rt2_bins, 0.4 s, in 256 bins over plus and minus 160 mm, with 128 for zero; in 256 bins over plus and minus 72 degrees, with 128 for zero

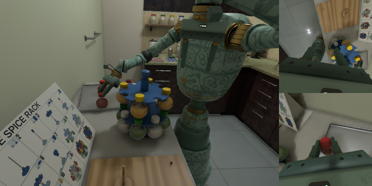R 636 -95 100, 70 28 -66, 37 -93 0, 35. L 422 403 391, 1 -1 -100, 75 -66 1, 60. Base. Camera 738 778 510, -33 -84 -42, -94 34 4

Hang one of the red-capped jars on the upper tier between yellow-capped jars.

0 127 128 141 128 128 130 197 128 128 128 128 128 128 115 128 128 128
